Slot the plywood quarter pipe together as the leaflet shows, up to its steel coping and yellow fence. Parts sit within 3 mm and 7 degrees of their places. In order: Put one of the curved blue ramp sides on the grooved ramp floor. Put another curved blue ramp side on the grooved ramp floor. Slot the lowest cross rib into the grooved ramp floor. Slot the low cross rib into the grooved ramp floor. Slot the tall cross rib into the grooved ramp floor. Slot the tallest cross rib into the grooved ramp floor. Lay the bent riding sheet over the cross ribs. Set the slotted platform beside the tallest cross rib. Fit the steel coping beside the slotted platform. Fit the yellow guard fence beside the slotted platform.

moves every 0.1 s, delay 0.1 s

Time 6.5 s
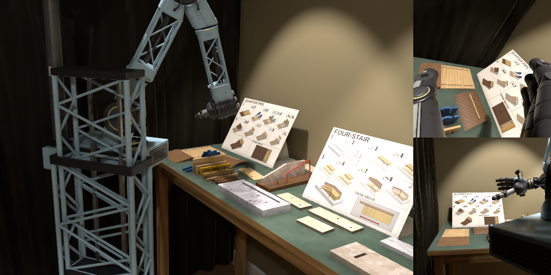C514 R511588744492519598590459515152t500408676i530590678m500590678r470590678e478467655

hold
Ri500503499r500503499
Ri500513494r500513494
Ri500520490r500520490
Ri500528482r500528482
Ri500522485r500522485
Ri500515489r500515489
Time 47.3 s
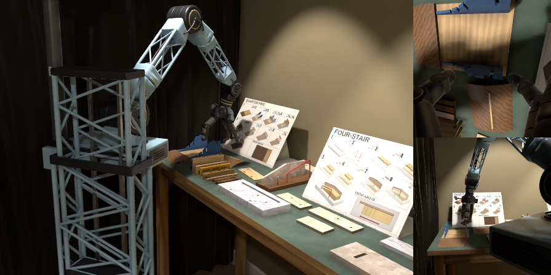C514 R511637802473596502584523549095t500440676i530622660m500557678r470623658e475495733

R500494500
hold
hold
hold
R500500495t500497500m500504500
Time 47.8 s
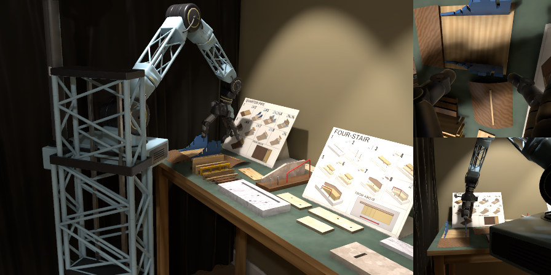C514 R511635802472596502584523549094t500440676i530622659m500557678r470625657e474493731

R501500487501500499500t500493500m500507500
R502499473501500498500t500490500m500510500
R503499461502500498500t500488500m500511500
R504499452502500497500t500489500m500512500
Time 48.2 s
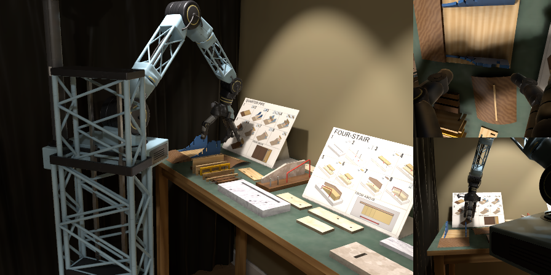C514 R511635795474597503585521549109t500433676i530622659m500565678r470625657e474490728

R505500446502500497500t500488500m500512500
R504500444501500496500t500487500m500512500
R504500444501500496500t500489500m500511500
R504499444501500497500t500487500m500511500
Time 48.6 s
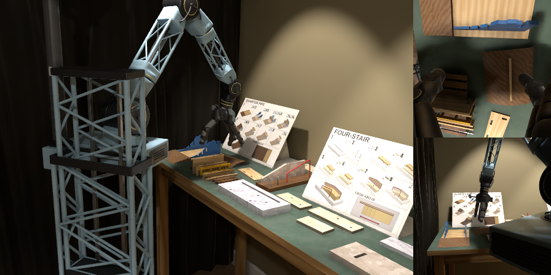C514 R513635773479598506586515549138t500419676i530622659m500580678r470625657e473481716

R504499445501500497500t500493501m500508500
R504500445501500497500
R503500445501500496500t500497500
R504500444501501496500
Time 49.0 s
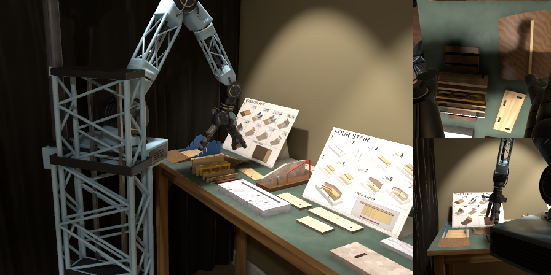C514 R515635749484598509586510550152t500410677i530622659m500590678r470625657e471474703

R504499445501501496500
R504500445501500497500
R504501446501500497500
R504504452501500497500
